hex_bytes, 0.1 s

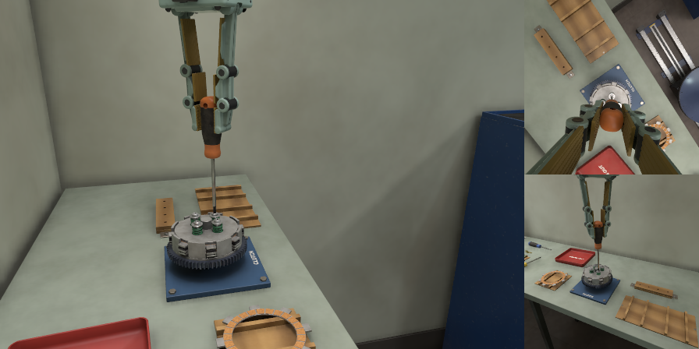R -83 126 671, 0 100 0, 88 0 -48, 31. Base. Camera 395, 0 32 95, 100 0 0

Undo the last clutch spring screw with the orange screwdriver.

7FF7F9800801800612E0E800800800
